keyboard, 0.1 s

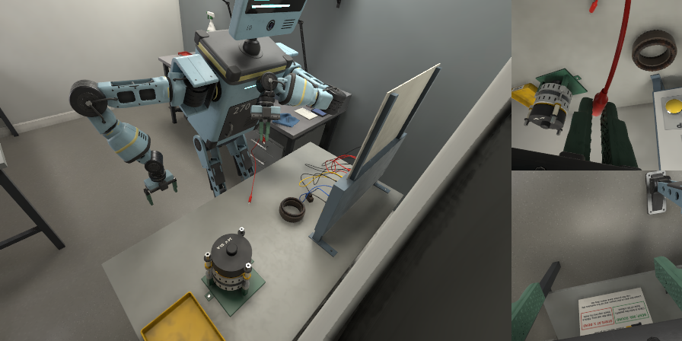R -357 844 740, 1 100 2, 71 -2 70, 110. L 77 510 776, 3 83 -56, 100 1 6, 11. Base. Camera 1563, 6 66 75, 100 -9 0

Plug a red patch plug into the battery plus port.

L> x10 B 0 3 0.0
